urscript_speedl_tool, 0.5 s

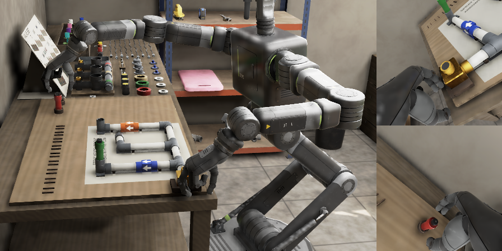R -455 600 1785, 1 100 -1, -97 1 -25, 58, tips 15 10 124, 24 83 125, 6 83 125, -10 40 66, -21 39 60. L 45 683 1200, 0 100 0, 99 0 15, 42, tips 15 -18 124, 24 -75 125, 6 -75 125, -10 -40 66, -21 -39 59. Base. Camera 1571, 1 38 92, 100 -2 0

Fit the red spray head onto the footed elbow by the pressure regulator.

speedl(in_tool([-0.006, 0.012, 0.003, -0.01, -0.01, 0.06]), a=5) # right
rq_move(101) # right
set_thumb([0.000, 0.000, 0.000]) # right
set_index([0.000, 0.000, 0.000]) # right
set_middle([0.000, 0.000, 0.000]) # right
set_ring([0.000, 0.000, 0.000]) # right
set_little([0.000, 0.000, 0.000]) # right
speedl(in_tool([0.000, 0.000, 0.000, 0.00, 0.00, 0.00]), a=5) # left
rq_move(144) # left
set_thumb([0.000, 0.000, 0.000]) # left
set_index([0.000, 0.000, 0.000]) # left
set_middle([0.000, 0.000, 0.000]) # left
set_ring([0.000, 0.000, 0.000]) # left
set_little([0.000, 0.000, 0.000]) # left
set_base([0.000, 0.000, 0.000])
